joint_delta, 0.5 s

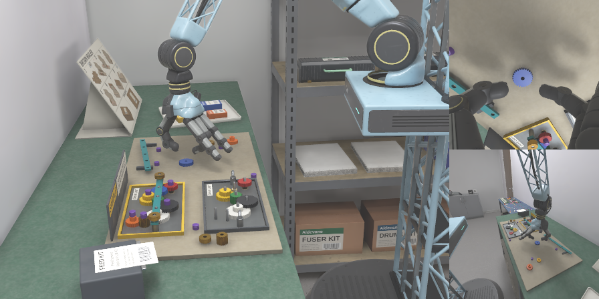R joints 20 42 33 114 -35 36 -119, 643 66 54, -3 2 -100, -90 43 4, 48, tips 0 -37 158, 30 124 157, 0 34 161, -30 123 159. Torso joints 521. Base. Camera 407 1512 639, 8 -92 -37, -100 -7 -3

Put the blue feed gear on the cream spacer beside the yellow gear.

R491511488500489487509497t500501500i500500499m500499500r500502498 B500500500
